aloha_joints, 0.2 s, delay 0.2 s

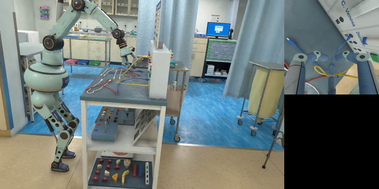R joints 13 25 95 -2 26 60, 596 -146 1003, 41 -13 -90, 28 -92 27, 21, tips 0 -18 133, 16 9 132, -16 10 132. Torso joints 274. Base. Camera 687 -1699 1336, 0 94 -33, 100 2 7
[0.222, 0.440, 1.662, -0.032, 0.459, 1.039, 0.15, 0.000, -0.018, 0.133, 0.016, 0.009, 0.132, -0.016, 0.010, 0.132, 0.274, 0.000, 0.000, 0.000]

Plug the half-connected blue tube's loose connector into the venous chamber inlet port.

[0.324, 0.501, 1.566, 0.414, 0.841, 0.851, 0.15, 0.000, -0.018, 0.133, 0.016, 0.009, 0.133, -0.016, 0.010, 0.132, 0.274, 0.000, 0.000, 0.000]
